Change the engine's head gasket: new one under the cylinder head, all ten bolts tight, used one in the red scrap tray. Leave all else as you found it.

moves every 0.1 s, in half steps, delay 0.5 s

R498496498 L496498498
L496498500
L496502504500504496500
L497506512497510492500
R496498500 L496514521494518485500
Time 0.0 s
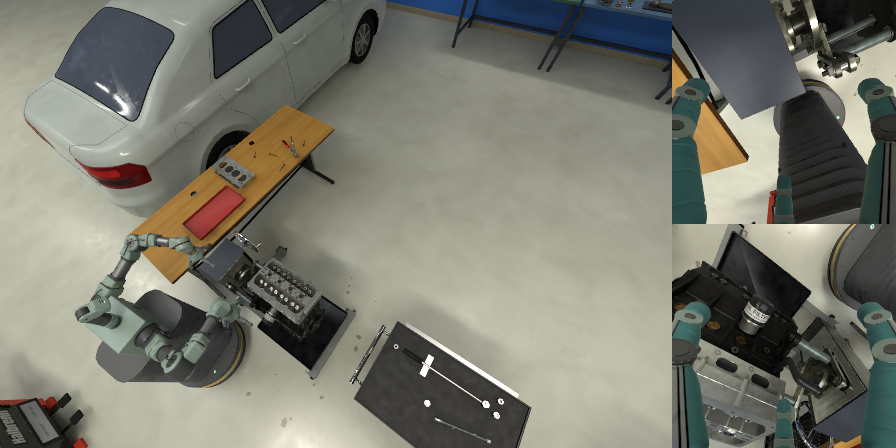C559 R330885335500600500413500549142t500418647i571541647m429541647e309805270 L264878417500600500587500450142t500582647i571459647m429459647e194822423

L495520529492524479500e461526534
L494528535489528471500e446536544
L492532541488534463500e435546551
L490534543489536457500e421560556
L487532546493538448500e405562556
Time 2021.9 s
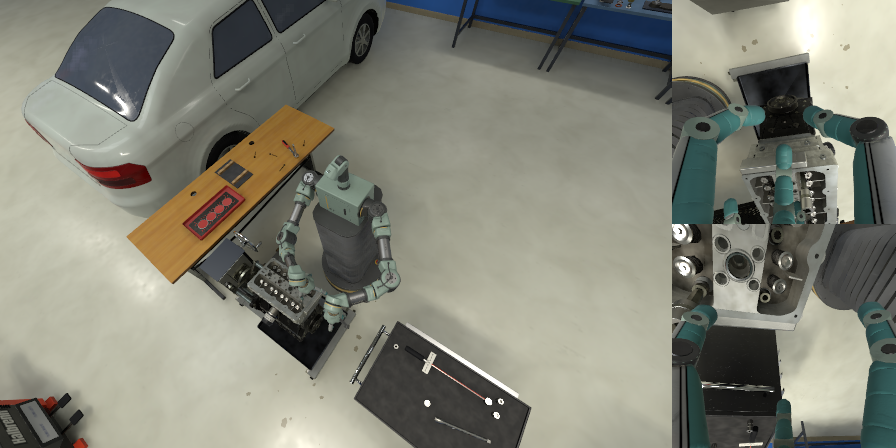C559 R432879367515599506576485563140t500430650i571541647m429541646e404838428 L460873325490599486475484405044t500530647i526485646m474485647e531822361

R476502575t500504501
R492504575t500505502
R511508565t500509504
R518500518t500506503
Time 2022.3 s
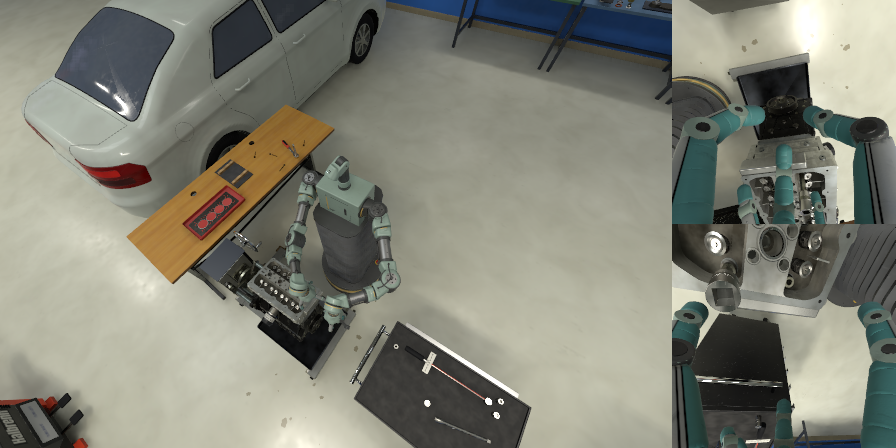C559 R432878358515599507575484564142t500415646i571541647m429541646e412832424 L460873324490599487475484404044t500530647i526485646m474485647e531822361

R517494470t500501501
R520490440
R520492438t500498499
R509488437
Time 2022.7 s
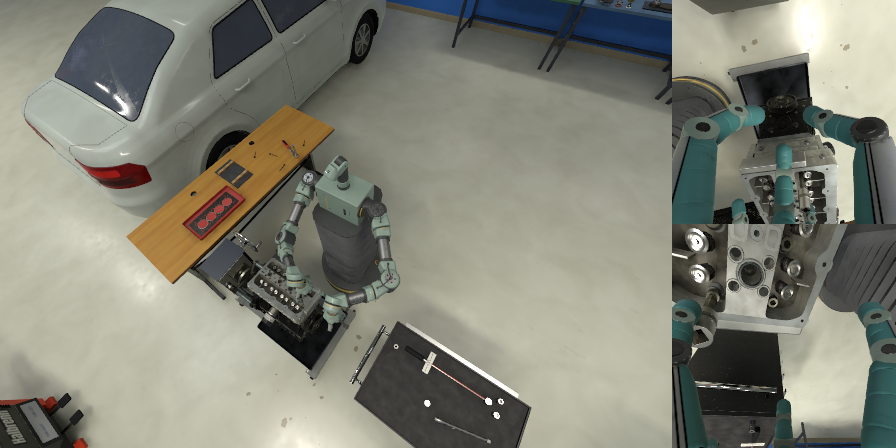C559 R428879371514599505575486565142t500416646i571541647m429541646e394840432 L460873325490599486475484405044t500530647i526485646m474485647e531821361

R492490441t500487495
R482494482t500489495
R481498530t500497499
R476502563t500501501
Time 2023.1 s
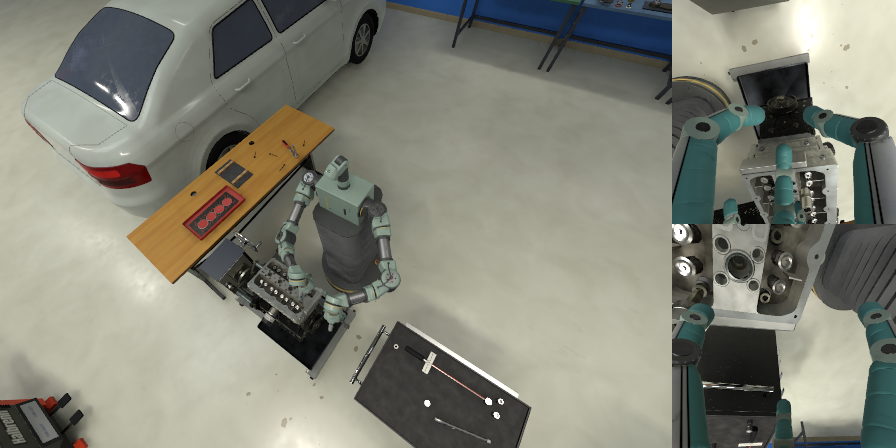C559 R431879368515599506575485564142t500425650i571541647m429541646e400838429 L460873325490599486475484404044t500530647i526485646m474485647e531822361

R471502571t500503501
R483504572
R504508574t500510504
R520504536t500508503
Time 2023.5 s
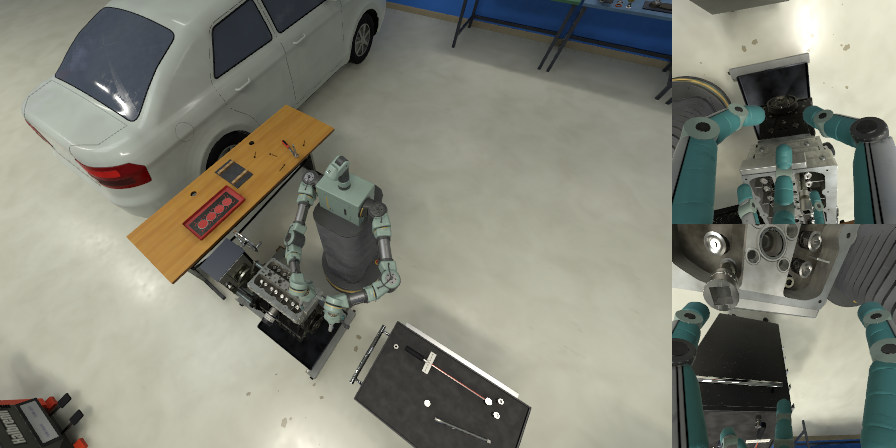C559 R432878358515599507575485564142t500415645i571541647m429541646e409834425 L460873324490599486475484404044t500530647i526485646m474485647e531821361

R518496484t500503501
R520490444t500499500
R521490435
R515490436t500494498
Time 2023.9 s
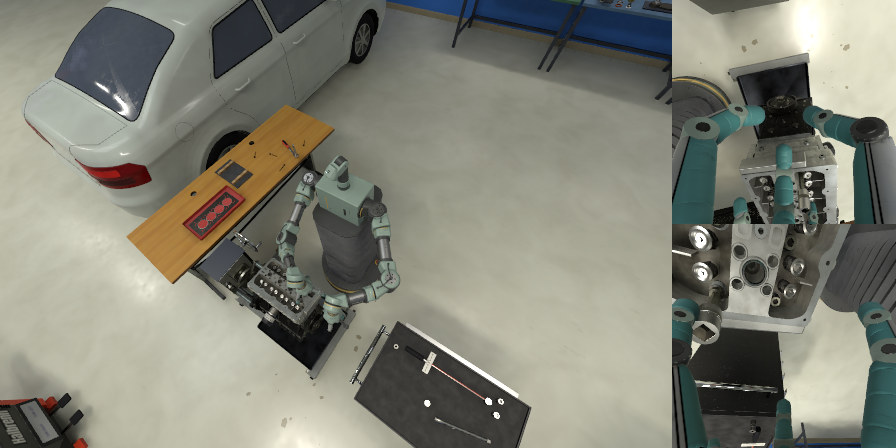C559 R427879368514599505575486565142t500413644i571541647m429541646e398839430 L460873325490599486475484405044t500530647i526485646m474485647e531821361

R497490432t500486495
R483494468t500485495
R480498520t500494497
R476500561t500501500e421542530
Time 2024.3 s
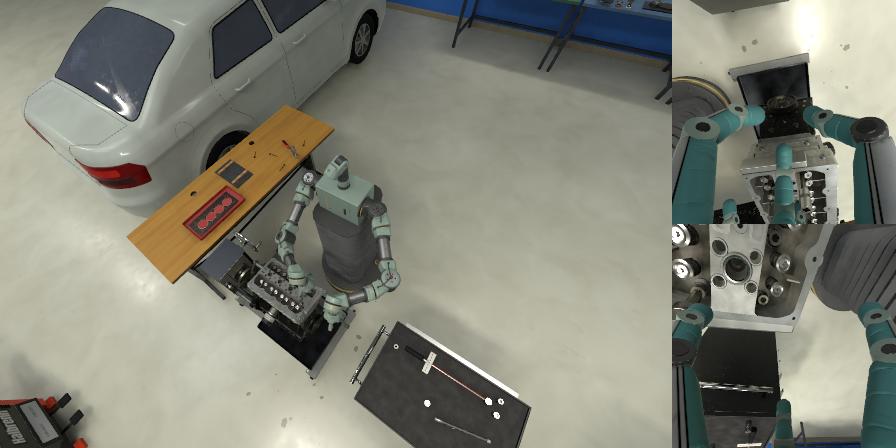C559 R431879368515599506576485563142t500428650i571541647m429541646e402838428 L460873325490599486475484405044t500530647i526485646m474485647e531822361

R471502573t500503501
R481502572
R500508574t500508504
R517504543t500509504
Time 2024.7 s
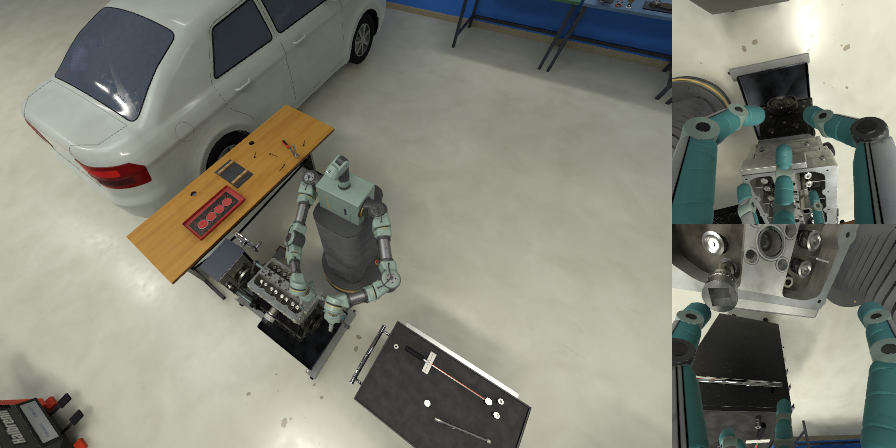C559 R432878358515599507575484564142t500417646i571541647m429541646e413832424 L460873324490599486475484404044t500530647i526485646m474485647e531822361

R517498492t500503501
R519492450t500500499
R522490437t500498499
R516490438
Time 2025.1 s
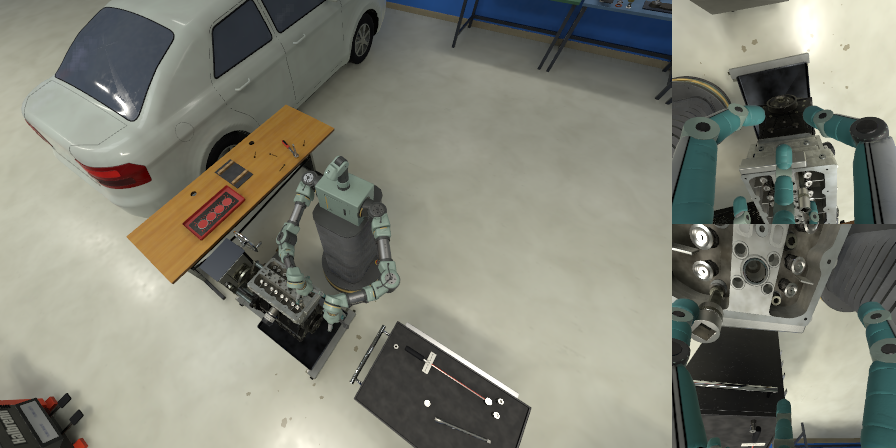C559 R427879368514599505575486565142t500412644i571541647m429541646e398839430 L460873325490599486475484405044t500530647i526485646m474485647e531822361

R503488431t500487496
R486494459t500486495
R481498508
R477500553t500499500
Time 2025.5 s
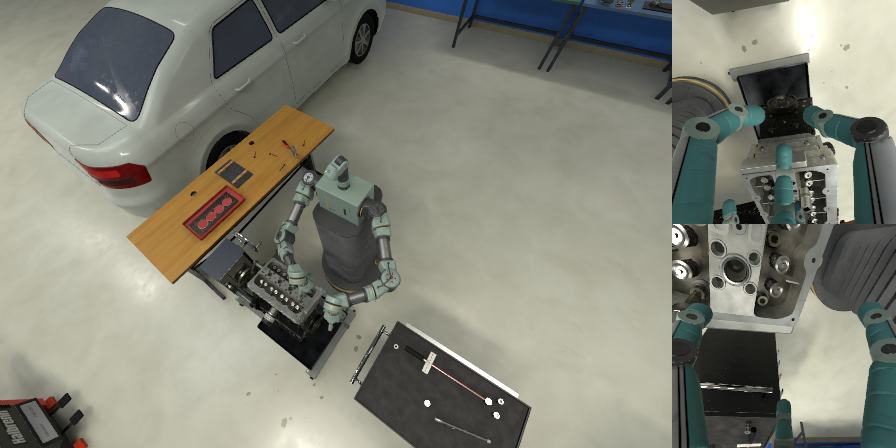C559 R431880368514599506576485564142t500426649i571541647m429541646e401838429 L460873325490599486475484404044t500530647i526485646m474485647e531822361

R471500571t500502501
R479502573
R496508575t500508503
R513508565t500510504e461530526
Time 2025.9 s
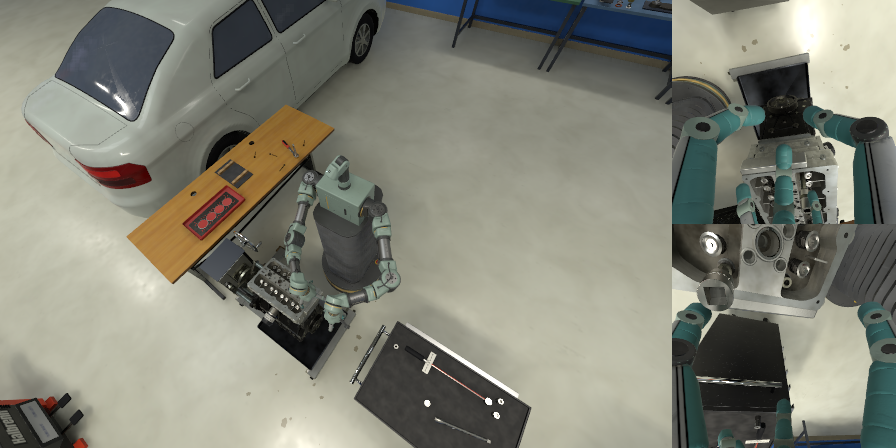C559 R432879358514599507575485564142t500416646i571541647m429541646e411833424 L460873324490599486475484404044t500530647i526485646m474485647e531822361

R513504543t500505502
Rt500500501
Rt500498500
hold
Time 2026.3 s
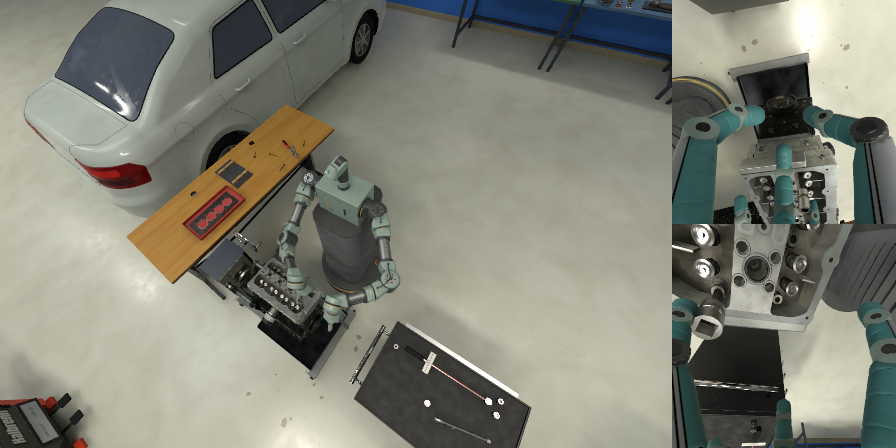C559 R427879367514599505575486565142t500411643i571541647m429541646e399839430 L460873325490599486475484405044t500530647i526485646m474485647e531821361

hold
R503490476
R511486449
R519486434
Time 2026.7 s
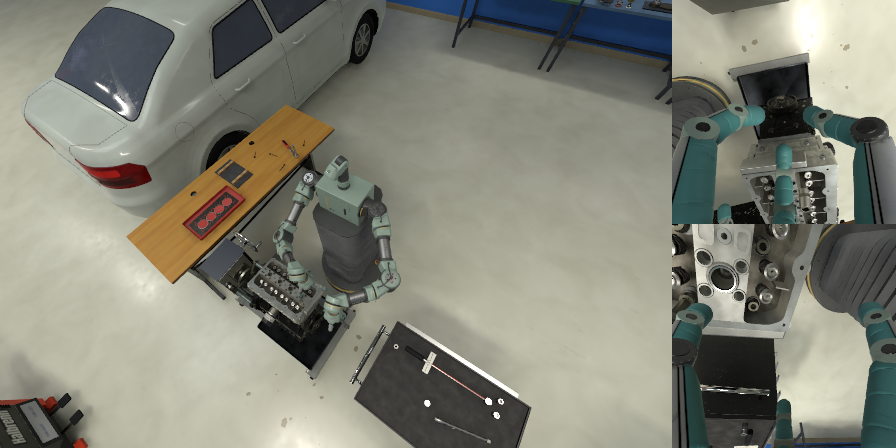C559 R429880375514599505575486565142t500419647i571541647m429541646e393843434 L460873325490599486475484404044t500530647i526485646m474485647e531822361

R522490437e580458459
R517490436t500493497e582446461
R497490434t500486494e581438467
R481494476t500486494
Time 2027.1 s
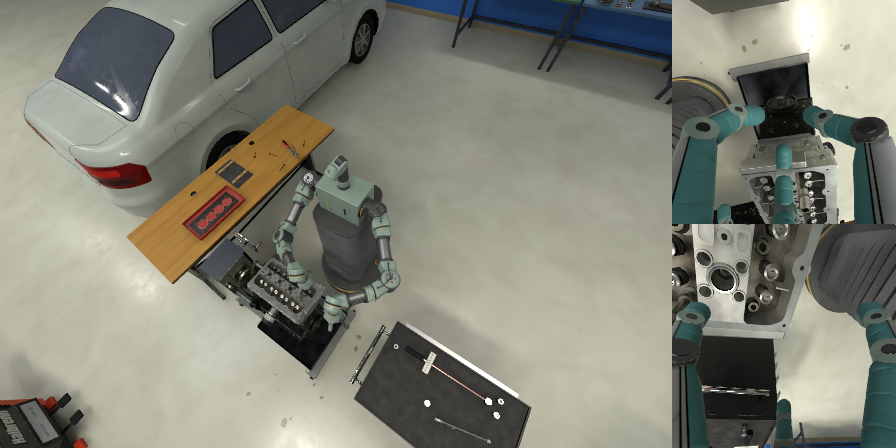C559 R429881374514599506575485564142t500418647i571541647m429541646e394843433 L460873325490599486475484404044t500530647i526485646m474485647e531822361

R479498526t500495498
R473500565t500501501
R471502573t500503502
R486504574t500504502
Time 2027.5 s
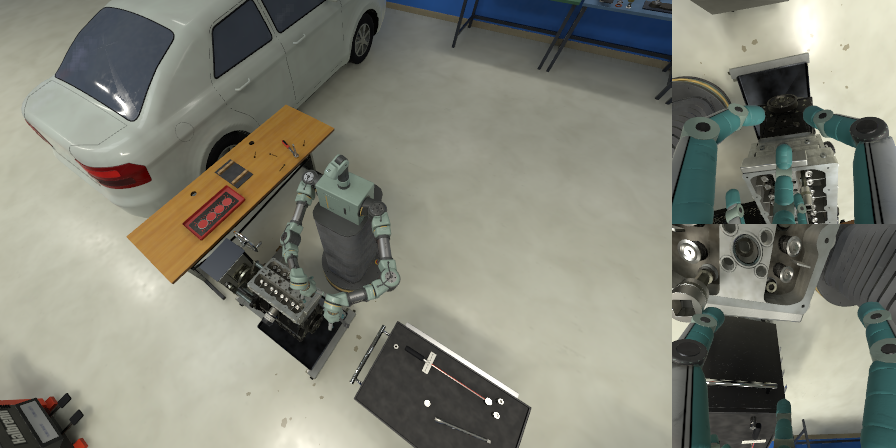C559 R433878362515599506575485564142t500424649i571541647m429541646e411833424 L461872325490598486475484404044t500530647i526485646m474485647e531822361

R505508572t500509504
R520502534t500508503
R518496482t500502500
R520492446
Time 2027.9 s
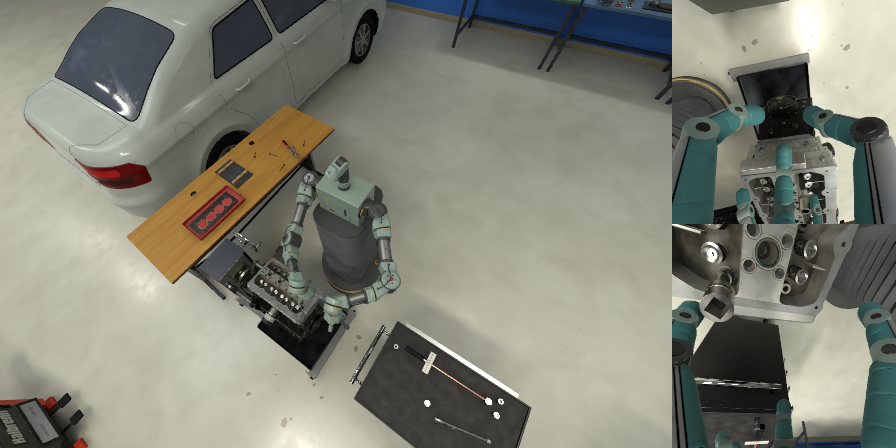C559 R429879364514599505575486565142t500411644i571541647m429541646e401838428 L460873324490599486475484404044t500530647i526485646m474485647e531821361

R522490437t500498499
R514488438
R499488434t500487496
R482494466t500487496
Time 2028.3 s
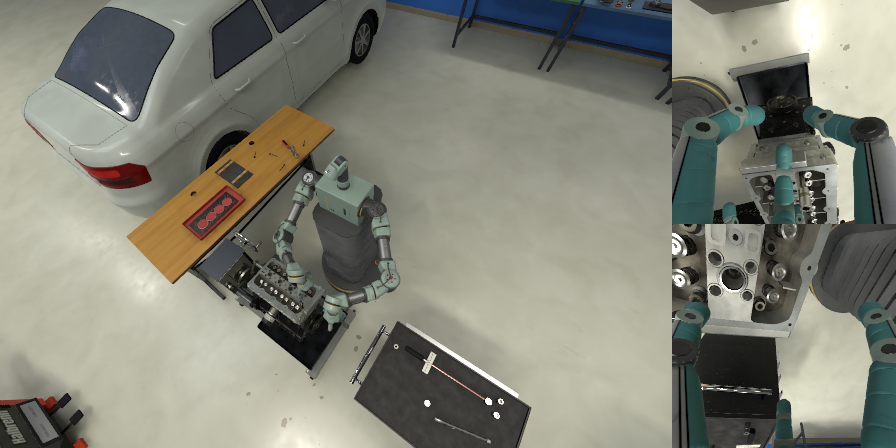C559 R429880373514599505575486565142t500420647i571541647m429541646e396841432 L460873325490599486475484405044t500530647i526485646m474485647e531822361

R482498516t500495498
R476500557t500501500
R473502573e413542537
R481502572t500502501e423528536
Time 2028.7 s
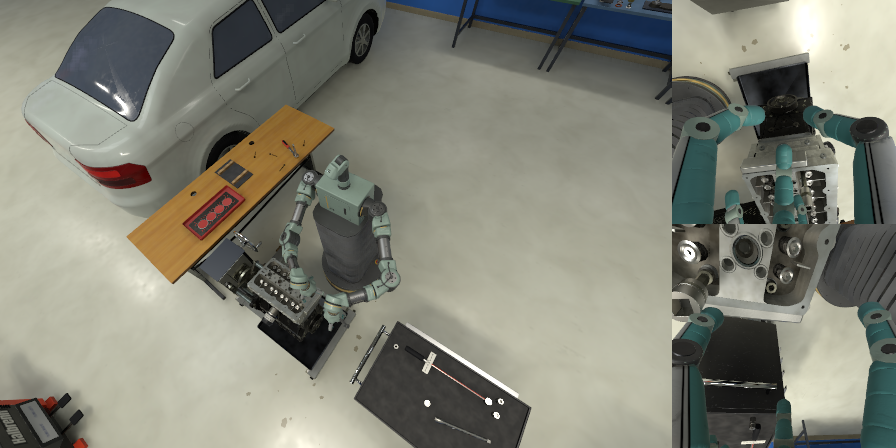C559 R433879364515599506575485564142t500427649i571541647m429541646e406836426 L460872325490598486475484405044t500530647i526485646m474485647e531822361

R498510575t500508504
R515506549t500509504
R518498498t500504502
R519490454t500500499
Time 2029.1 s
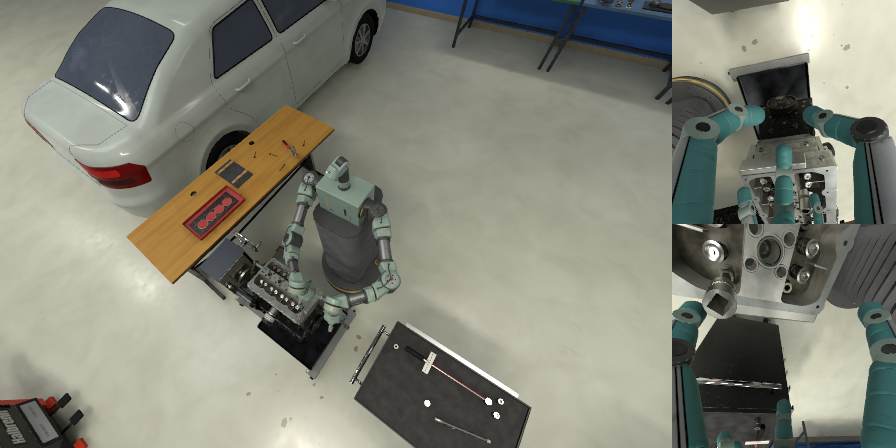C559 R430879361514599506575485565142t500416646i571541647m429541646e406836426 L460873324490599486475484404044t500530647i526485646m474485647e531822361

R521488435t500498499
R516490438
R503488431t500488496
R485494455t500485495
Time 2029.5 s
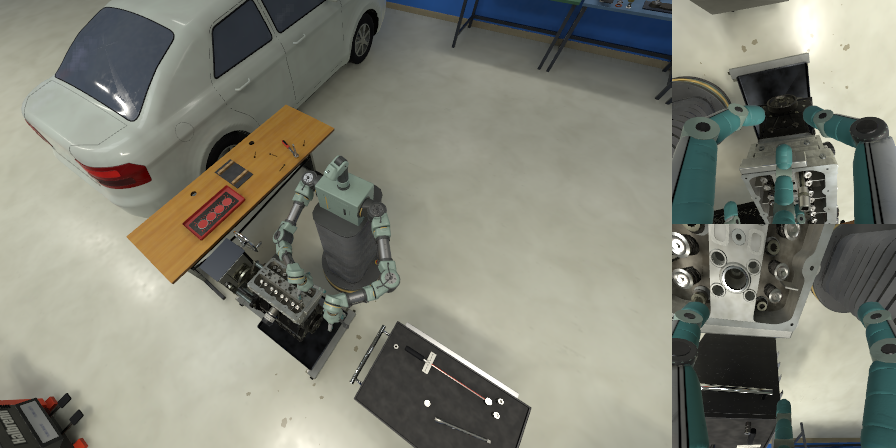C559 R428880373514599505575486565142t500418647i571541647m429541646e393841433 L460873325490599486475484405044t500530647i526485646m474485647e531822361

R480498504
R477500549t500499500
R473502571t500503501
R477502573
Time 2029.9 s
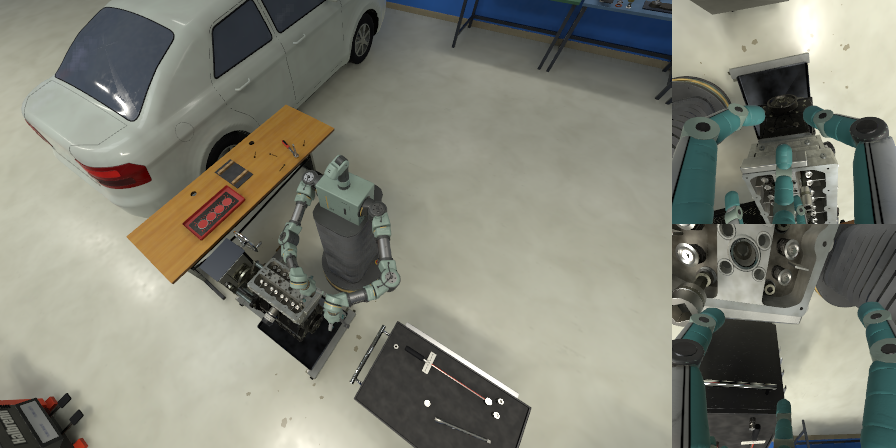C559 R433879365515599506575485564141t500429650i571541647m429541646e405837427 L460872325490598486475484405044t500530647i526485646m474485647e531822361

R496508575t500507503
R514506557t500510504
R519500508
R518492460t500501500
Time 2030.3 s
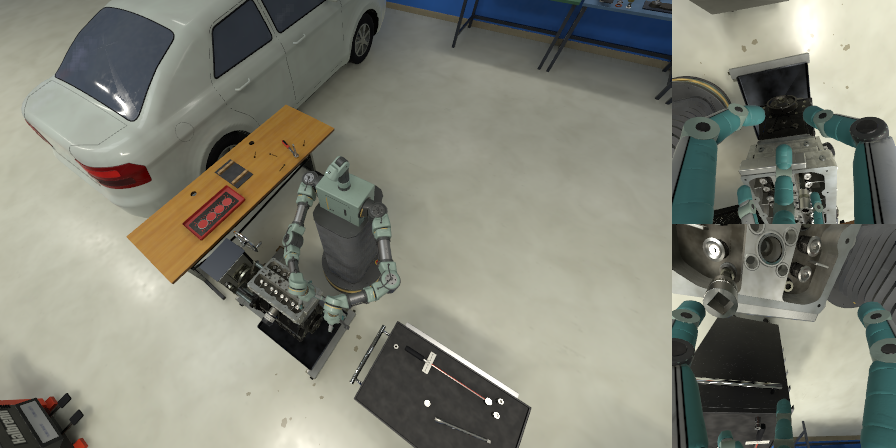C559 R430879362514599506575485565142t500414645i571541647m429541646e403837428 L460873324490599486475484404044t500530647i526485646m474485647e531822361

R520490438t500499500
R518490438t500498499
R507488435t500489497
R489490449t500486495
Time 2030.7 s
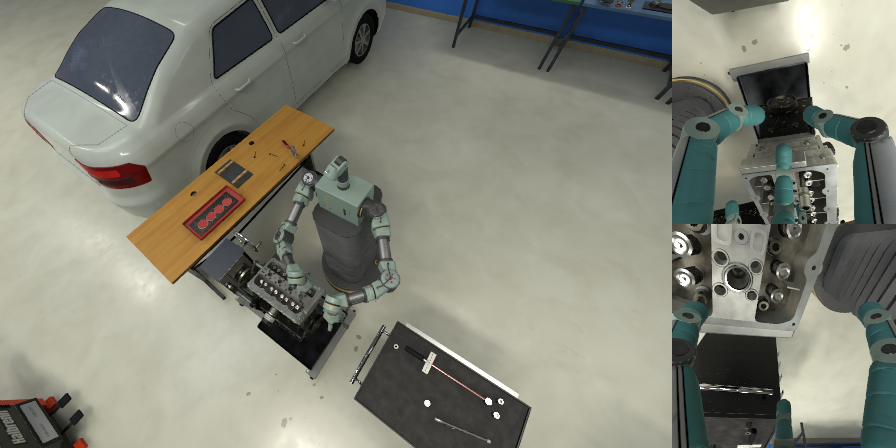C559 R428880373514599505575486565142t500418647i571541647m429541646e394841432 L460873325490599486475484405044t500530647i526485646m474485647e531822361

R481496494t500490496
R478500540t500499499
R475502569t500502501
R475502573t500503501
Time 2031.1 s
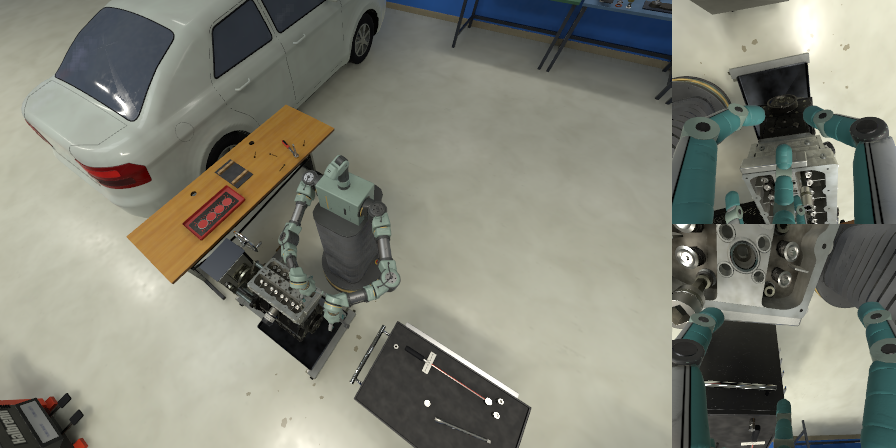C559 R433879365515599506575485564141t500429650i571541647m429541646e404838427 L460872325490598486475484405044t500530647i526485646m474485647e531822361

R490506573t500506502
R509508565t500510504
R520502520t500507503
R519494470t500501501
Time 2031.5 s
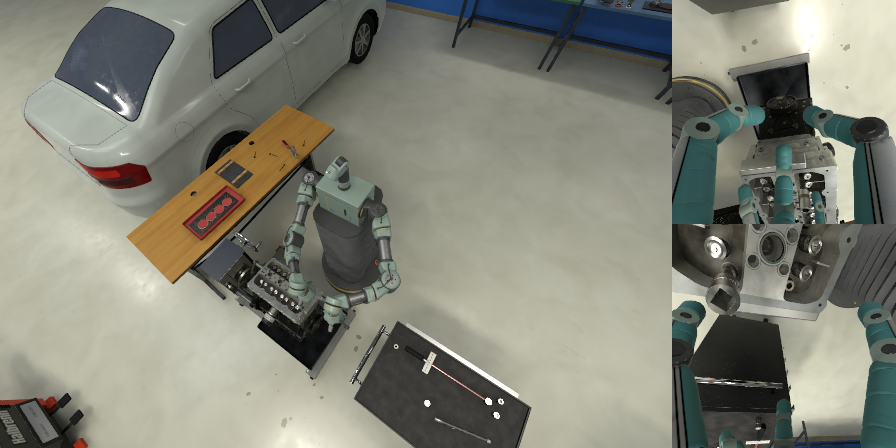C559 R431879360514599506575485564142t500415645i571541647m429541646e408835425 L460873324490599486475484404044t500530647i526485646m474485647e531822361

R520488438
R519488436t500498499
R511488434t500491497
R492492443t500485495
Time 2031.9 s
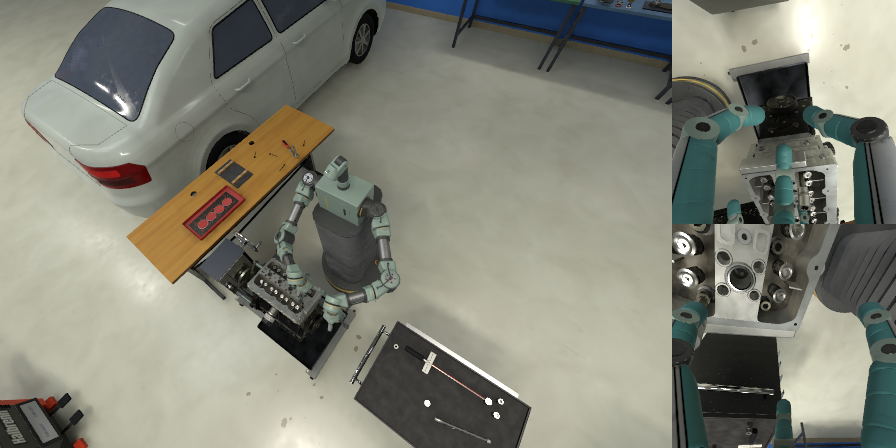C559 R428881373514599505575486565142t500419647i571541647m429541646e394842433 L460873325490599486475484405044t500530647i526485646m474485647e531822361

R480496484t500487495
R479500532t500497499
R475502565t500502500
R473502573t500503501
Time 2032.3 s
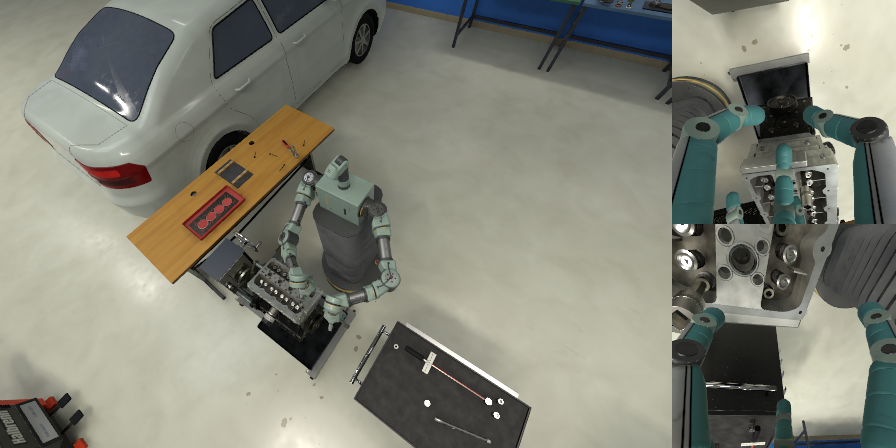C559 R433879364515599506575485564141t500429650i571541647m429541646e408836426 L460872325490598486475484405044t500530647i526485646m474485647e531822361

R488504574t500505502
R506508574t500510504
R516506555t500508504
R509500529t500502501
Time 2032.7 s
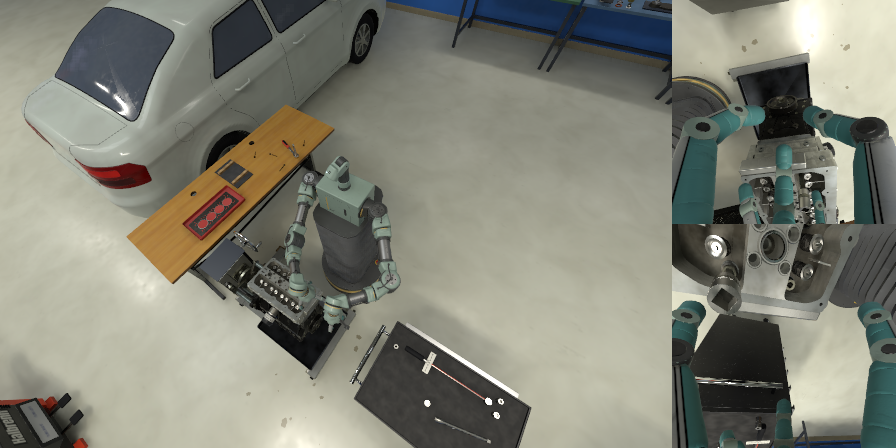C559 R430879361514599506575485564142t500415645i571541647m429541646e405838427 L460873324490599486475484404044t500530647i526485646m474485647e531822361

R503498510t500499500
Rt500498499
hold
R498496500
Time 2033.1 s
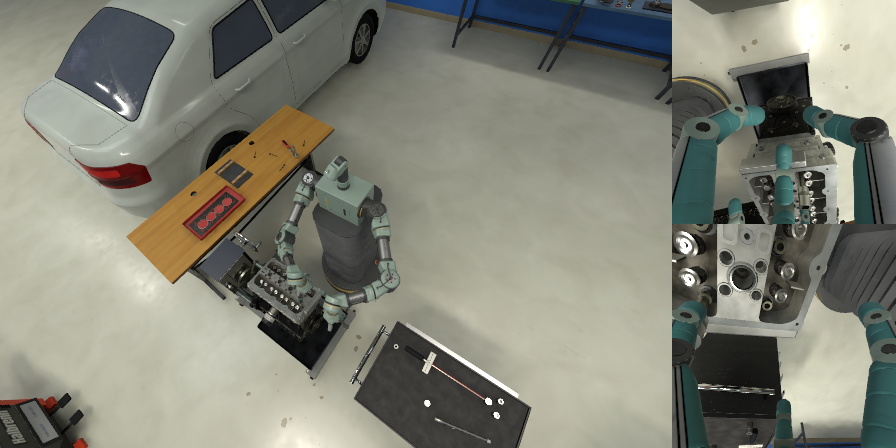C559 R428881372514599505575486565142t500417646i571541647m429541646e396842432 L460873325490599486475484405044t500530647i526485646m474485647e531822361

R504494479
R509490453
R518490438
R522490437e578456460
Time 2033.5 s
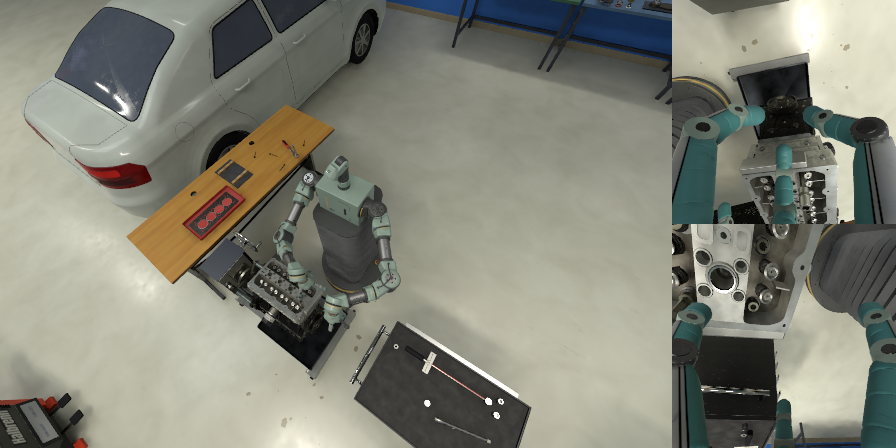C559 R429881375514599506575485564142t500418647i571541647m429541646e393843434 L460873325490599486475484404044t500530647i526485646m474485647e531822361

R515488436
R499488434t500487495
R483494472t500487495
R480500522t500495498
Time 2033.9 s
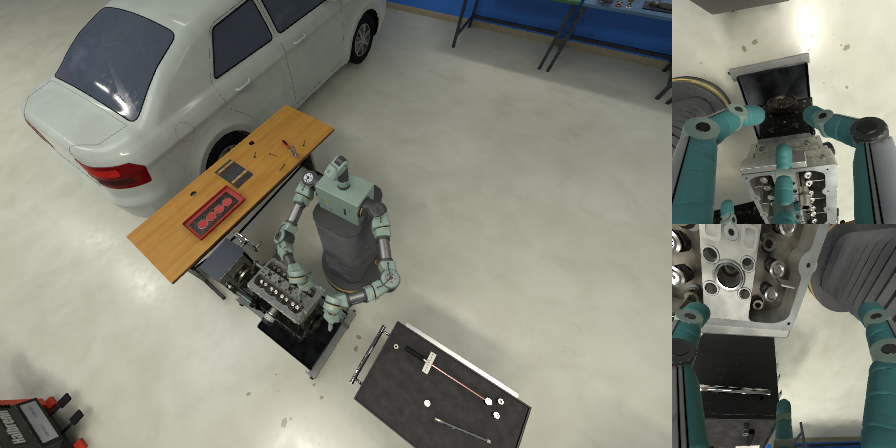C559 R429881371514599506575485565142t500418647i571541647m429541646e397842431 L460873325490599486475484405044t500530647i526485646m474485647e531822361

R474502561t500500501
R471502573t500502501
R484502574t500503501
R502508574t500509504
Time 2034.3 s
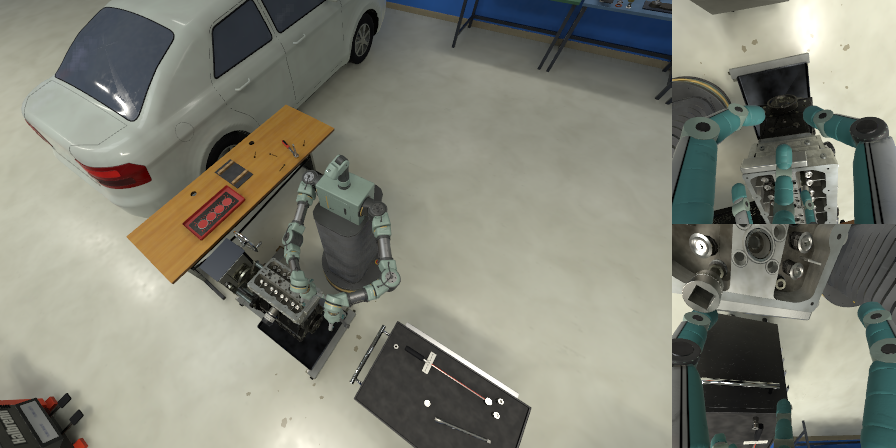C559 R432879359515599507575485564142t500418646i571541647m429541646e413832424 L461873324490599486475484404044t500530647i526485646m474485647e531822361

R518504538t500508503
R519496486t500503501
R520490446t500499500
R522490437
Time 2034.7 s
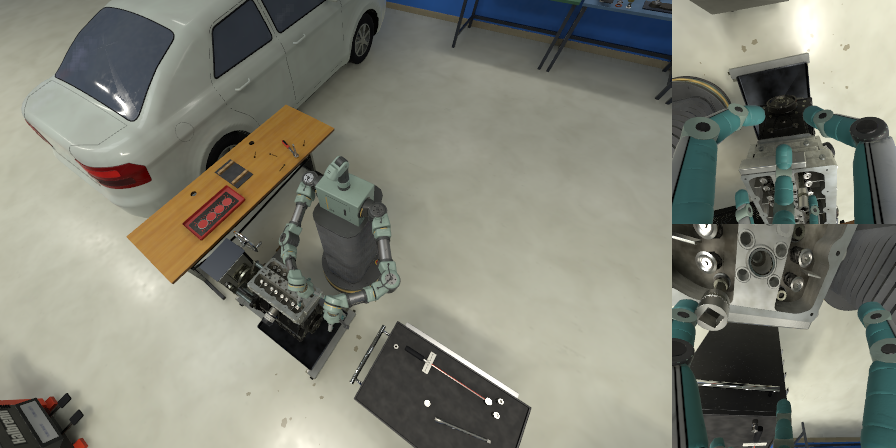C559 R427880366514599505575486565142t500411644i571541647m429541646e398840430 L460873325490599486475484405044t500530647i526485646m474485647e531821361

R516490438
R499488432t500487495
R482492464t500486494
R481498514
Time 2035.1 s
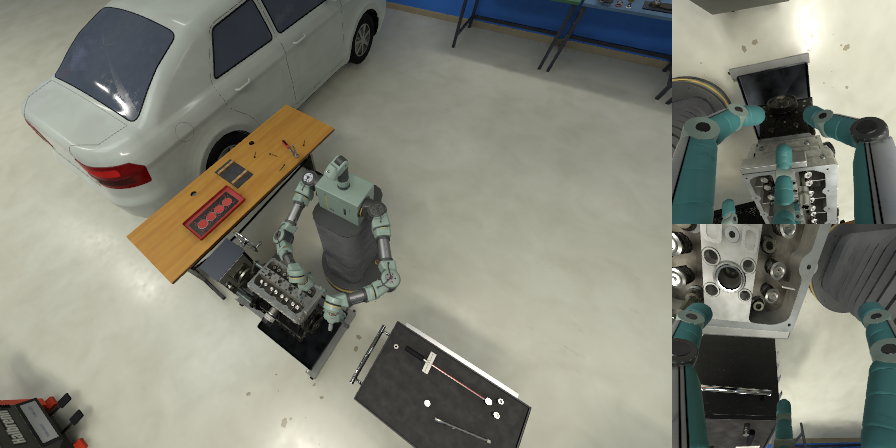C559 R430881370514599505575486565142t500420647i571541647m429541646e399840430 L460873325490599486475484404044t500530647i526485646m474485647e531822361

R478502557t500499500
R473502571t500503501e425554536
R479502573t500504502
R498506575t500509504
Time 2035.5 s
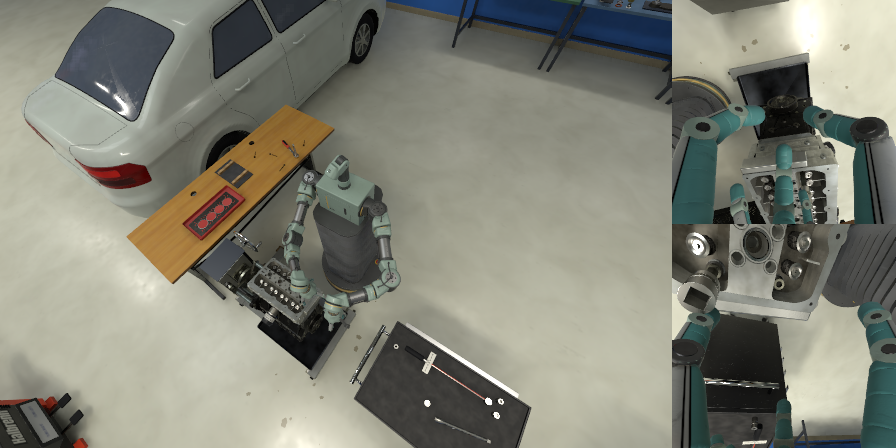C559 R433879360514599506575485564142t500421648i571541647m429541646e410835425 L461873325490599486475484404044t500530647i526485646m474485647e531822361

R515504549t500509504
R520498498
R519492454t500500499e561470465
R522490437t500499499e578458458
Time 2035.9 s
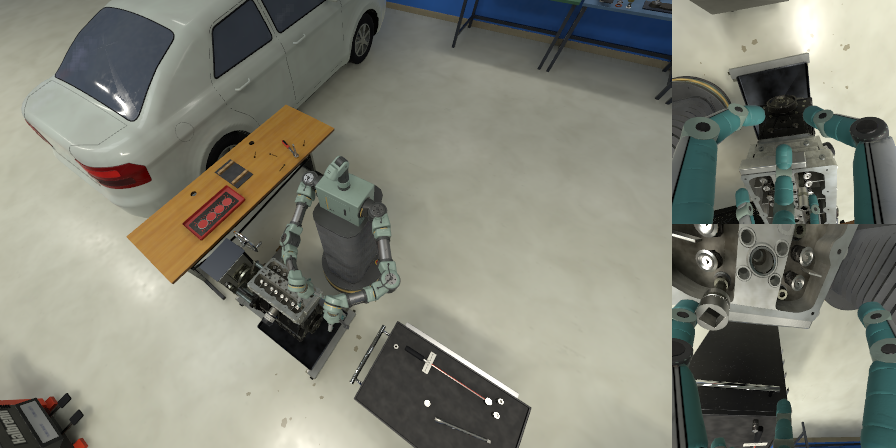C559 R429880364514599505575486565142t500410643i571541647m429541646e403839428 L460873325490599486475484404044t500530647i526485646m474485647e531821361

R516488438t500498499e580450459
R505488431t500488496
R487492455t500485495
R482498504t500491497
